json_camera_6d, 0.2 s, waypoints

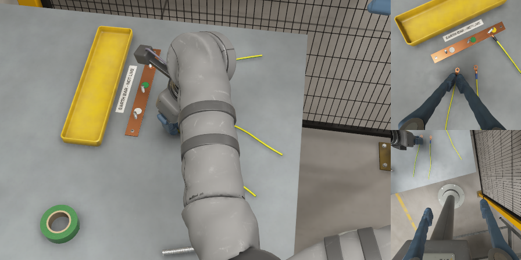R 280 -231 761, 2 55 83, 25 -81 53, 124. L -41 -12 959, -20 35 92, 70 -60 38, 1. Camera 807, -2 -55 -83
{"right": {"position": [0.280, -0.231, 0.761], "rotation": [-0.969, -0.194, 0.155, 0.248, -0.811, 0.530], "gripper": 0.124}, "left": {"position": [-0.041, -0.012, 0.959], "rotation": [-0.682, -0.721, 0.126, 0.705, -0.601, 0.378], "gripper": 0.001}}

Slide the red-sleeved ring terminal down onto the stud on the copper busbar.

{"right": {"position": [0.280, -0.231, 0.761], "rotation": [-0.969, -0.194, 0.155, 0.248, -0.811, 0.530], "gripper": 0.124}, "left": {"position": [-0.041, -0.014, 0.958], "rotation": [-0.699, -0.705, 0.117, 0.686, -0.615, 0.389], "gripper": 0.000}}
